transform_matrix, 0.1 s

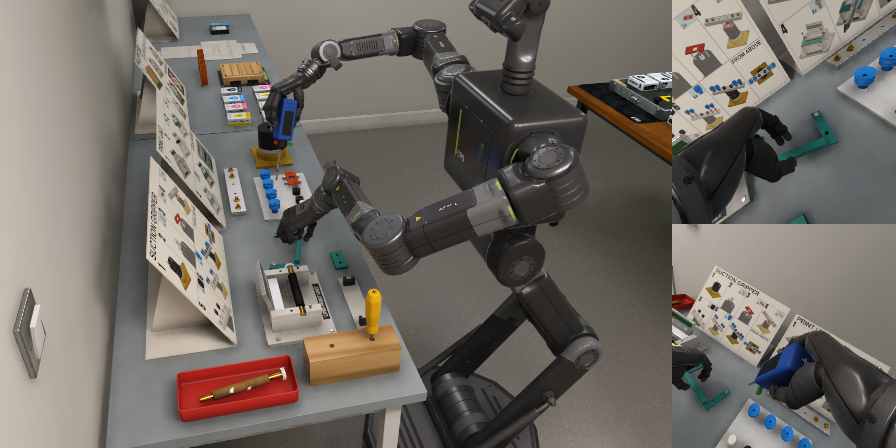R 406 -432 283, 22 32 -92, 94 17 28, 36, tips 16 20 124, 24 71 125, 7 71 125, -10 43 56, -22 42 51. L 409 -231 46, -3 -19 -98, -99 16 0, 26, tips 15 -26 124, 24 -67 125, 7 -67 125, -10 -40 66, -22 -39 60. Base. Camera 643 1067 964, -21 -81 -55, -97 24 2
right matrix: -0.245 0.944 0.220 0.406 0.932 0.168 0.321 -0.432 0.266 0.284 -0.921 0.283; gripper: 0.036; thumb: 0.016 0.020 0.124; index: 0.024 0.071 0.125; middle: 0.007 0.071 0.125; ring: -0.010 0.043 0.056; little: -0.022 0.042 0.051
left matrix: -0.159 -0.987 -0.030 0.409 -0.969 0.162 -0.186 -0.231 0.188 0.000 -0.982 0.046; gripper: 0.026; thumb: 0.015 -0.026 0.124; index: 0.024 -0.067 0.125; middle: 0.007 -0.067 0.125; ring: -0.010 -0.040 0.066; little: -0.022 -0.039 0.060
base: 0.000 0.000 0.000

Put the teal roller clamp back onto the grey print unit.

right matrix: -0.245 0.944 0.221 0.406 0.932 0.167 0.321 -0.432 0.266 0.284 -0.921 0.283; gripper: 0.021; thumb: 0.020 0.059 0.110; index: 0.022 0.050 0.119; middle: 0.006 0.052 0.117; little: -0.021 0.041 0.051
left matrix: -0.155 -0.988 -0.029 0.408 -0.970 0.158 -0.185 -0.231 0.188 0.000 -0.982 0.042; little: -0.021 -0.039 0.060
